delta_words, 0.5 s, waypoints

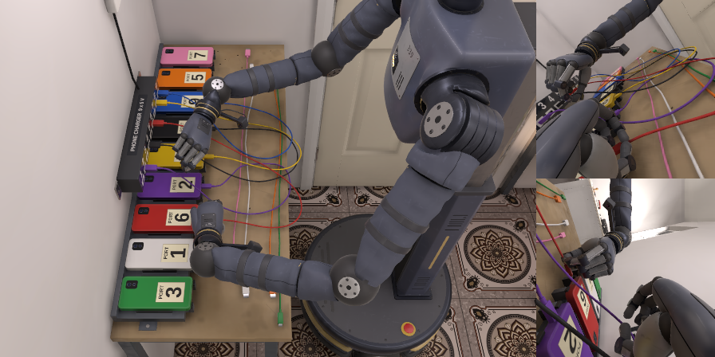R -212 1034 758, -61 60 -51, 23 -48 -84, 0, tips 17 36 106, 18 58 108, 7 43 74, -10 40 66, -21 39 59. L -125 1123 666, -4 91 41, 7 41 -91, 0, tips 18 -39 107, 19 -53 108, 7 -44 67, -10 -41 61, -22 -40 54. Base. Camera 1144, 0 82 58, 100 0 0

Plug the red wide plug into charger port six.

R right 4 up 4 tipaway 1t500500500i500500499m500500500r500500500l501500499 L left 1 down 1 tipnear 3t504474479i506524480m500501498r500499498l500499499
